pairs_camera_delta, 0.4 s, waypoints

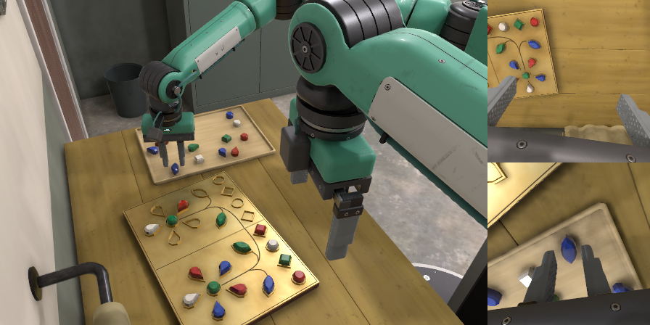R -165 -5 969, 1 76 65, -100 5 -5, 27. L 84 53 476, 0 76 65, 23 63 -74, 110. Camera 1465, 0 -76 -65

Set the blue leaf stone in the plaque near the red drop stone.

R: position x=+0 y=+8 z=+7 rotation rx=+0.0 ry=-0.1 rz=+0.2 | L: rotation rx=+0.0 ry=+0.0 rz=+0.0
